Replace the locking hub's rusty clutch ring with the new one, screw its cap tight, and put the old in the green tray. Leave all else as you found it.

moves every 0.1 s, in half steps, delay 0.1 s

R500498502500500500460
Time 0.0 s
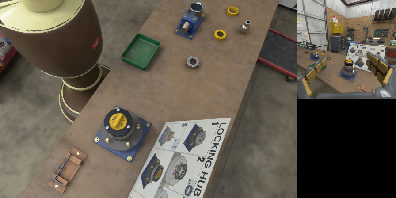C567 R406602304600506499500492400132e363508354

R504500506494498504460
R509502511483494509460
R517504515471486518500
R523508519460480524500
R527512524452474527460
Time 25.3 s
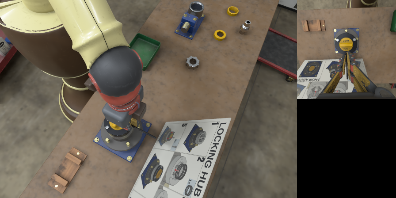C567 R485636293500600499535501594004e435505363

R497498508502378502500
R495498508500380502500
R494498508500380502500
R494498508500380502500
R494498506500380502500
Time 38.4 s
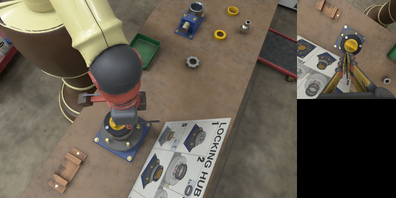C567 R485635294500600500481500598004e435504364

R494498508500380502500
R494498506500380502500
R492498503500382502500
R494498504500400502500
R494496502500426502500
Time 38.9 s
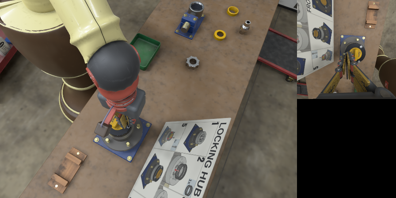C567 R484635295500600500404500527004e434503365

R498490502500464500500
R498484502500500500500
R500484502498538500500
R502490502498568500500
R504496502500592498500
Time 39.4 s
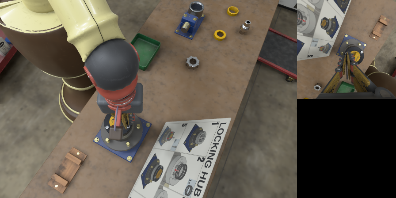C567 R483634295500600500400500506004e434502365

R504496500500604498500
R504496498500608498500
R502496498500610500500
R502496498498610500500
R502496496498610500500
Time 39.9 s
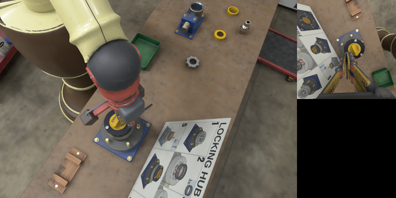C567 R485634294500600500445500584004e434503365

R500494496498610498500
R498496496500612498500
R496496498500612498500
R494496498500610498500
R494496500498610498500
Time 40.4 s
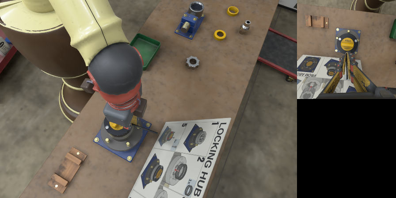C567 R485634293500600500542500591004e435504364

R494496500498610500500
R494496502500610500500
R494496502500610498500
R494498502498610498500
R492496503498610498500
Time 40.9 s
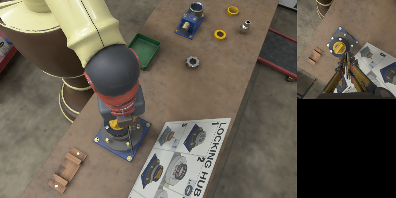C567 R484633292500600500599500512004e434504364

R494496506500610498500
R494496506500612498500
R496496506500612500500
R495496508498610500500
R497496510498610500500
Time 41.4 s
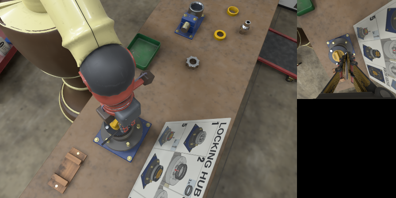C567 R482634292500600500562500422004e433503364

R497496510498608498500
R499496508500602498500
R500496506500594498500
R500498504500572500500
R500498506500550500500
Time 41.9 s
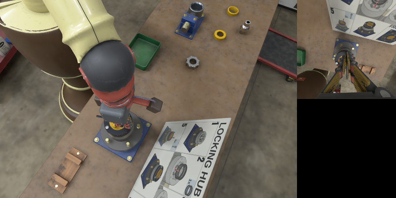C567 R482634294500600500472500404004e433503365

R500502504500526500500
R498502504
R498504502
R498504502
hold
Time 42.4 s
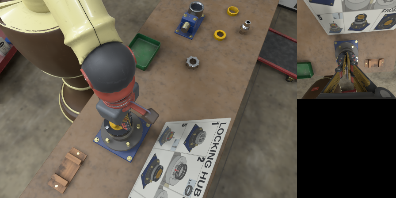C567 R482635294500600500451500413004e433503365

hold
R500498502498476500500
R498498500498448500500
R498498498500422500500
R500498498502402500500
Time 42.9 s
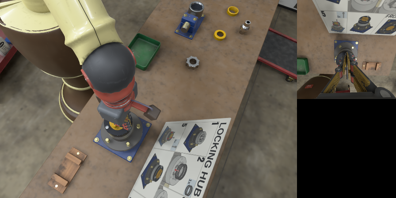C567 R482635294500600499467499406004e433503365

R500498498500388502500
R502498498500382500500
R502498498500380500500
R504498498500378500500
R504498500500378502500
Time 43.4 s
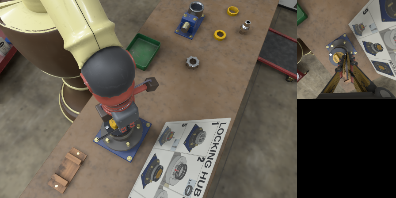C567 R482635292500600500562500421004e434504363

R506498502500378502500
R506498502502380502500
R506498504502380500500
R504498506502380500500
R503498508500378500500
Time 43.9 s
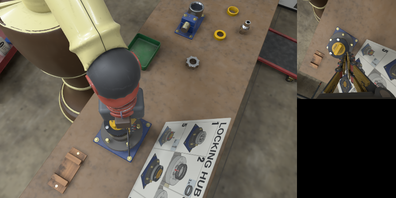C567 R484635292499600500598501521004e435505363

R503498508500378502500
R501498508502380502500
R499498508502380502500
R499498510502380500500
R497498510500378502500
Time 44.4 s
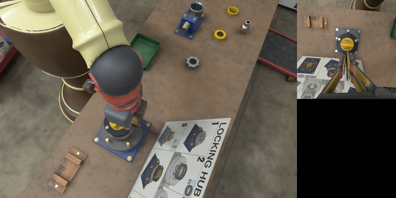C567 R485635293500600500525500597004e435504364

R495498510500378502500
R495498508500380502500
R494498508500380502500
R494498506500380502500
R494498504500382502500
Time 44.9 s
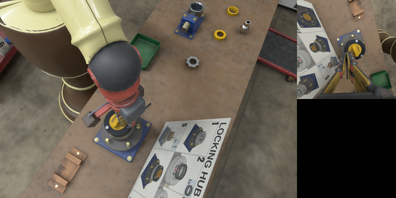C567 R485635295500600499424500565004e434504365

R494498504500400502500
R496496502500426502500
R498490502500464500500
R498484502500500500500
R500482502498538500500
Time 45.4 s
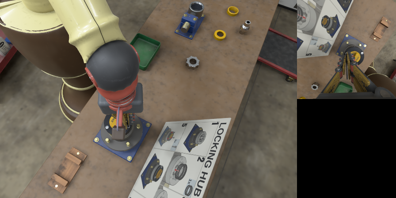C567 R483635295500600500400500495004e434503365

R502488502498568500500
R504496502500592498500
R504498498500604498500
R504498498500608498500
R502496498498610498500
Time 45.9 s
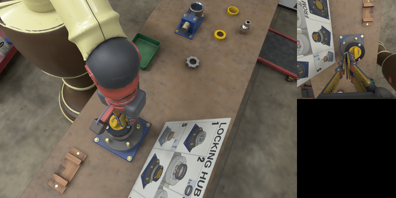C567 R484633295500600500417500555004e434503365

R502496498498610500500
R500496498500610500500
R500496498500610498500
R498496496500610498500
R496496496498610498500
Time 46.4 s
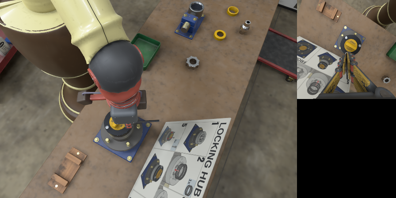C567 R485633293500600500503500600004e434504364

R496496498498612498500
R494496500500612498500
R494496500500610498500
R494496500500610500500
R494496502500610500500
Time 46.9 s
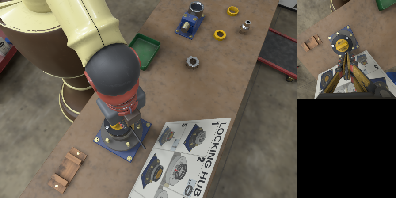C567 R484633292500600500587500550004e434504364

R494496502498610498500
R492496503498610498500
R492494505498610498500
R494496506500610498500
R495496508500610500500
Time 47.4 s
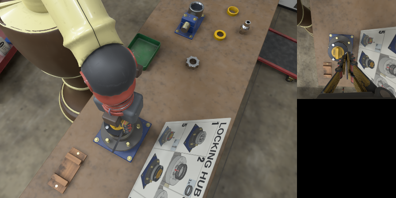C567 R483633292500600499588500453004e433503364

R495498508500612500500
R497496508498612498500
R497496508498608498500
R499496510500602498500
R499496508500594500500
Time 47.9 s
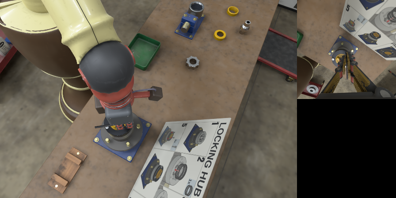C567 R482633293500600499507499400004e433503365

R500498506500572500500
R500498504500548500500
R500500504500526500500
R500502504
R498506504
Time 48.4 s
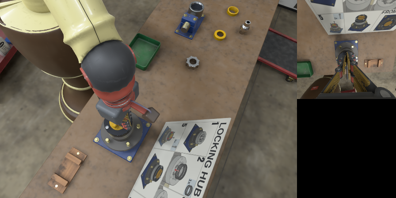C567 R482634294500600500451500413004e433503365

R498506502
Re509498491
hold
hold
hold
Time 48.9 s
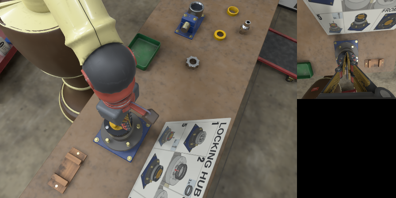C567 R482635294499600500451500413004e434503364

R500498502498476500500
R498498500500448500500
R498498498500420500500
R498498498500400500500
R500498498500388500500
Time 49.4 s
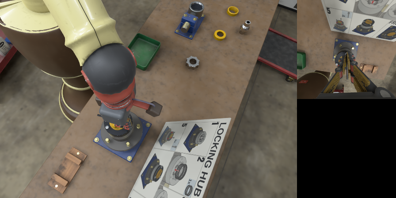C567 R482635294499600500482500402004e434503364

R502498498500382500500
R502498498500378500500
R504498498500378500500
R504498500502378502500
R506498502502378502500
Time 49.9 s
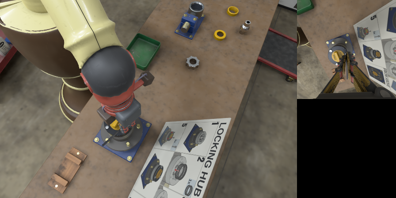C567 R482635292500600499578500437004e434504363

R506498504500378500500
R506498504500380500500
R504498506502380500500
R504498506502378502500
R503498508502378502500
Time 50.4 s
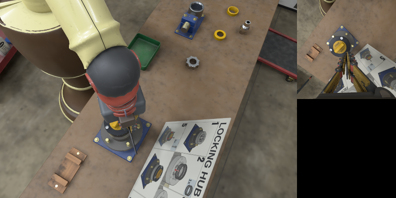C567 R484635292500600499591501542004e435504363

R501498510500380502500
R499498510500380500500
R499498510502380500500
R497498510502380502500
R497498510500378504500
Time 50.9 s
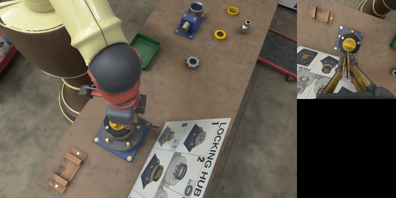C567 R485635293501600499503501600004e435504364

R495498508500378502500
R494498508502380502500
R494498506502380502500
R494498506500382502500
R494498504500400500500
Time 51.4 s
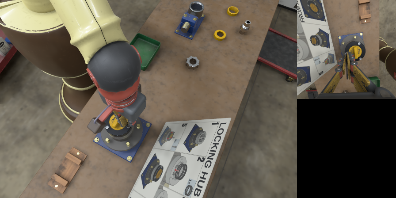C567 R484635295500600500412500547004e434503364

R494496502500426500500
R498490502
R500484502498500500500
R502484502498538500500
R502488502498568498500
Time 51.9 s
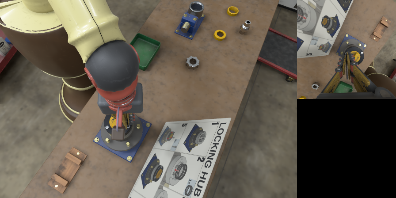C567 R483634295500600500400500497004e434503365

R502496502500592500500
R504496500500604500500
R504498498500608500500
R502496498498610498500
R502494498498610498500
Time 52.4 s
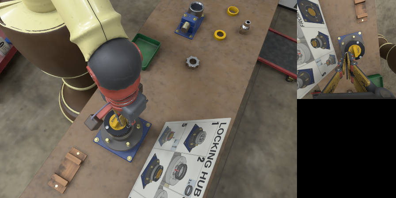C567 R485633295499600500429499571004e434503365

R500494498498610498500
R500496496500610498500
R498498496500610498500
R496496496500610500500
R496496498500610500500
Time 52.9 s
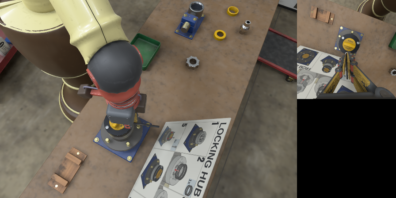C567 R485633293500600500523500597004e434503364

R496496500498612498500
R494496500498612498500
R492496501498610498500
R492496501500610498500
R492496501500610498500
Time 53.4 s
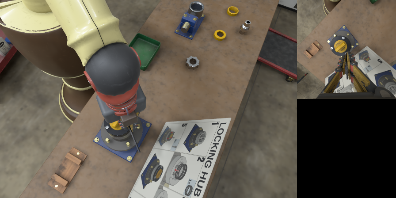C567 R484633292500600499595500532004e434503364

R494496504500610500500
R494496506500610500500
R496496506498610498500
R496496506498610498500
R495496508500610498500
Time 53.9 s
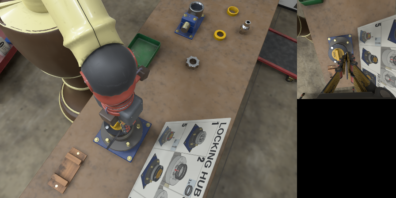C567 R483633292500600500577500436004e433503364

R495496510500610500500
R497496508500610500500
R499498508498604500500
R499498508498594498500
R499498508498572498500
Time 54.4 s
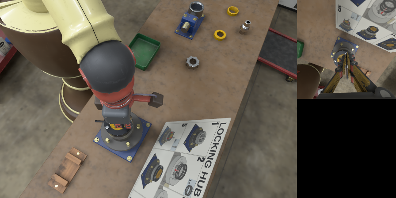C567 R482633294500600500488500401004e433503365

R500498506500550500500
R500500504500526500500
R500502502
R498504502
R498506502
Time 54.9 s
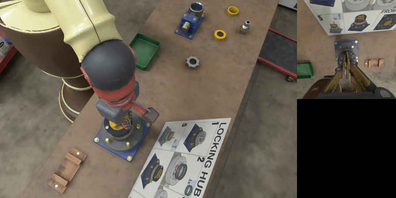C567 R482634294500600500451500413004e433503365

hold
hold
R496504502500484502500
R496502502500474502500
R496502504500492500500
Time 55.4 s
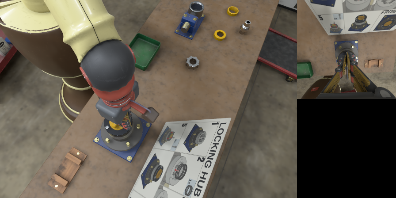C567 R482634294500600499454500411004e433503365

R496504506500520500500
R498504506500534500500
R500504506500532500500
R500498504500508500500
R498498504500482500500
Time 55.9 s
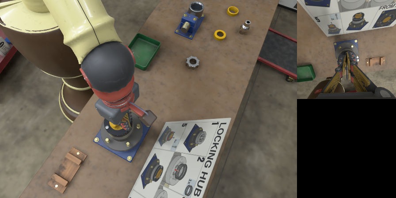C567 R482635294500600500443500418004e433503365

R498498502500480500500
hold
hold
R498498502500474500500
R498498500500446502500
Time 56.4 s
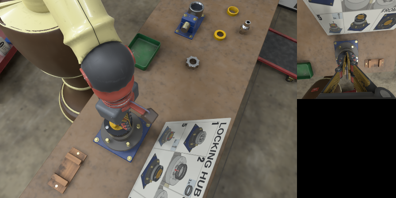C567 R482635294500600499450499413004e433503365

R498498500500420502500
R498498498502402502500
R500498498502388500500
R500498498502382500500
R502498498500380500500
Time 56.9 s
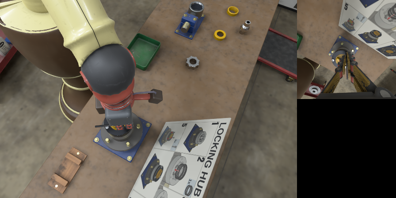C567 R482635293500600500523500403004e433504364

R504498500500380502500
R504498500500378502500
R504498502502378502500
R504498504502378500500
R504498504500380500500
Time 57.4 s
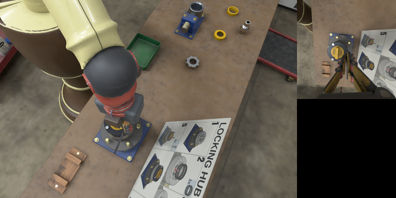C567 R483635292500600499597500477004e434504363

R504498506500380502500
R503498508502380502500
R501498508502378502500
R501498510502378502500
R499498510500380502500
